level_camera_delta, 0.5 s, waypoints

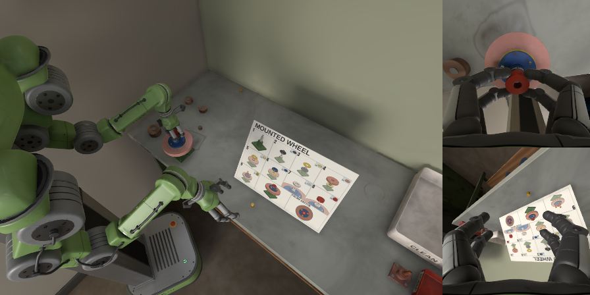R -44 802 320, 55 83 9, -23 5 97, 90, tips 19 -53 146, 18 53 146, -18 53 147, -18 -53 147. L -291 879 689, 0 100 0, 63 0 -78, 18, tips 18 19 129, 18 -15 130, -18 -14 130, -18 17 130. Base. Camera 1017, -7 82 57, 100 8 0

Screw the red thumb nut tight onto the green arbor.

R500500500501501500501t500500500i500501500m500500500r500501500 L500509499500500500486t500496498i500510495m500510494r500487493 B501500500
